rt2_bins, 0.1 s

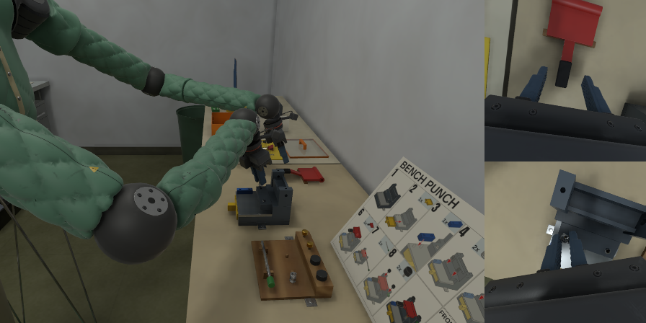R 740 276 881, 27 21 -94, 62 -79 0, 15. L 835 502 869, 37 5 -93, 12 -99 0, 57. Base. Camera 700 -637 1349, -2 91 -41, 100 4 3

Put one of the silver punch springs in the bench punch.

0 128 128 127 128 128 128 225 128 128 128 128 128 128 123 128 128 128
